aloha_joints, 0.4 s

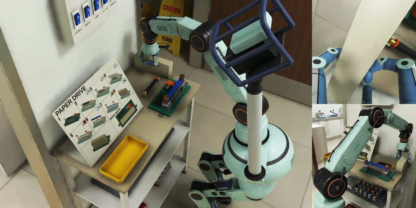R joints 24 30 71 5 69 -105, 523 -229 65, -1 0 -100, 17 98 -1, 33, tips 0 -48 147, 12 10 127, -2 10 125. Torso joints 143. Base. Camera -7 1120 1272, 24 -65 -72, -94 -34 0
[0.416, 0.519, 1.246, 0.080, 1.198, -1.833, 0.23, 0.000, -0.048, 0.147, 0.012, 0.010, 0.127, -0.002, 0.010, 0.125, 0.143, 0.000, 0.000, 0.000]

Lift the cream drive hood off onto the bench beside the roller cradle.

[0.417, 0.518, 1.247, 0.083, 1.198, -1.834, 0.24, 0.000, -0.049, 0.147, 0.013, 0.010, 0.127, -0.003, 0.010, 0.125, 0.143, 0.000, 0.000, 0.000]
